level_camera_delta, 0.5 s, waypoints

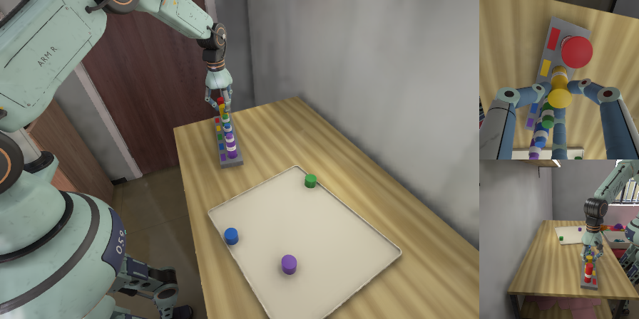R -113 441 816, -1 100 1, 100 1 -5, 26, tips 0 -20 146, 20 10 145, -18 11 145. Base. Camera 551, -7 66 75, 99 11 0

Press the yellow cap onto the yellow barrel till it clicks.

R500524500500500500485t500516492i480489488m520488488 B500500500
